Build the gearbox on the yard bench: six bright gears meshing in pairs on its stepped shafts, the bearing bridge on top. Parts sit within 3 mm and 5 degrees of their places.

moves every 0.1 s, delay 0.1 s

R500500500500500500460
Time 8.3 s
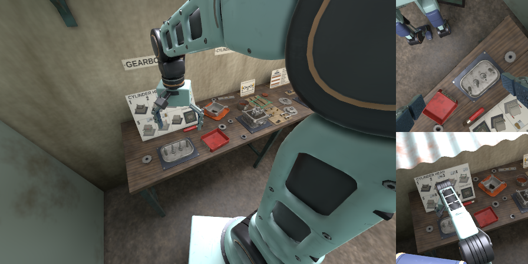C546 R477592346500600499400500505138e522502274

R505504503500500500460
R513509507500499500460
R524516514500496500460
R534523519500491500460
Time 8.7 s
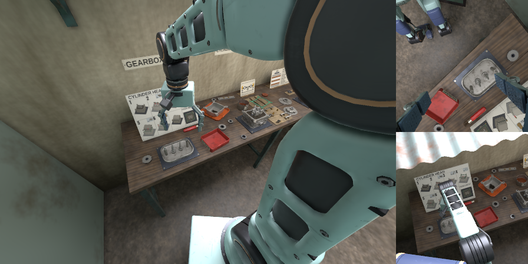C546 R480595348500600500400500503115e522502274

R537526521500486500460
R534524520500483500460
R530521518501482500472
R528519516501482499500
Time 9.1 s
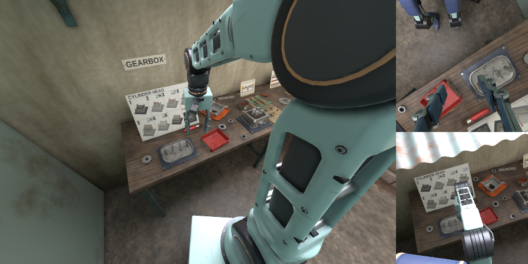C547 R495606357500600499402500482057e522503279

R527518515501481499500
R526518515500481499500
R526518515500481500500
R526518515501481500500
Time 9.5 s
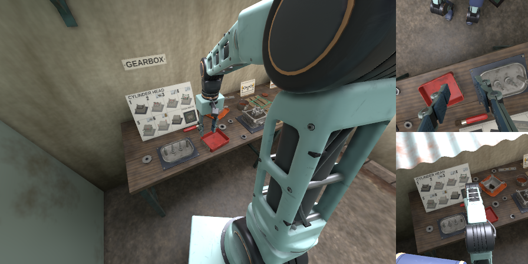C546 R507614364500600499411500455051e523505286

R527518515501481500500
R527519515500481499500
R526519516500481499500
R526518515501481500500
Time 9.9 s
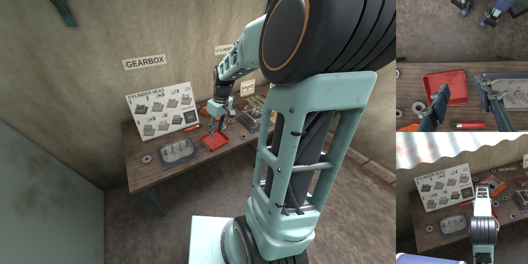C547 R520623371500600499429499429051e526508296

R526517515501481500500
R527518515501482499500
R527519516501481499500
R526518515500481500500
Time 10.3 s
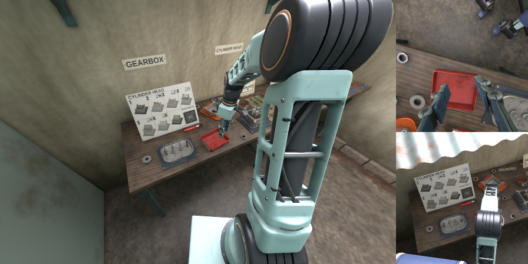C547 R530630377500600500449500414051e529511302

R526518515500482500500
R526518515501482500500
R526518515501481500500
R527518515500481500500
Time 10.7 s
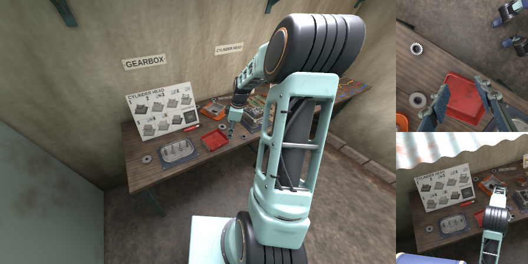C547 R541638383500600500475500403051e535517311

R527519515500481499500
R526519515501481499500
R527519516501481500500
R531521518501481500500
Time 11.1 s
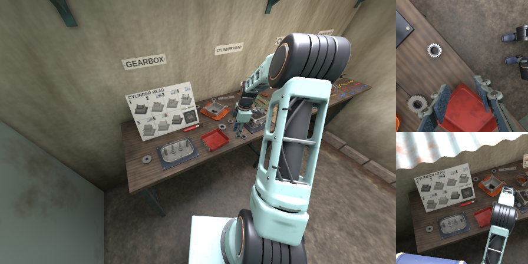C546 R552646390500600500504500400051e543524319

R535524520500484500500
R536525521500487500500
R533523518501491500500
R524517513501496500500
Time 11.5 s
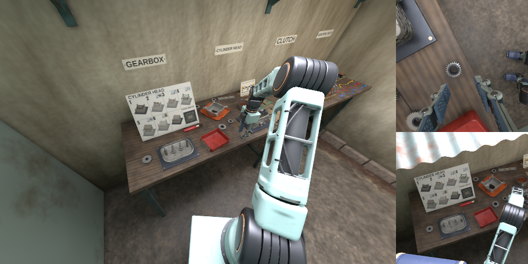C547 R569658400499600499527499404051e555538328

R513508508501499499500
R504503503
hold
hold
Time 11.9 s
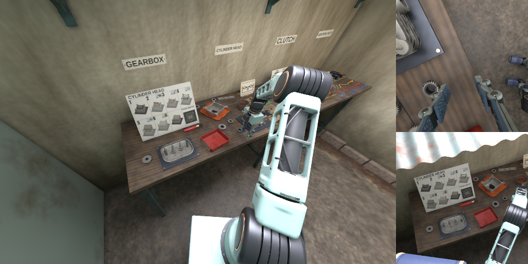C547 R572660402500600500528500404051e557541330

R500500502500499500500
R498500509500498500500
R496500517500496500500
R493500527500491500500
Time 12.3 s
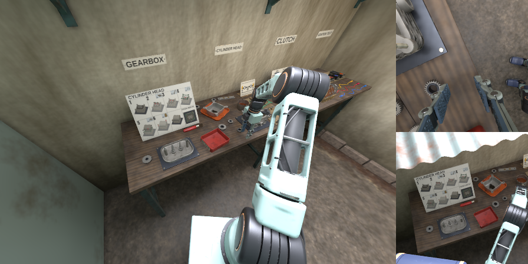C546 R572660404500600500530500405051e557542331

R491500533501488500500
R492501530501490500500
R495500521501494500500
R498500510
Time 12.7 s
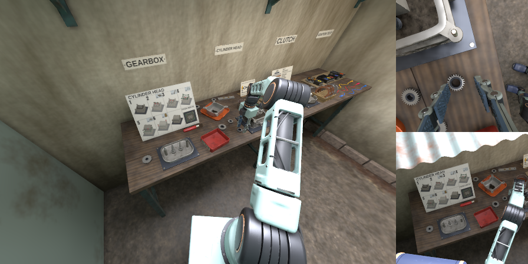C547 R568660417500600500544500410051e555554338

hold
hold
R500500501500500500500
hold
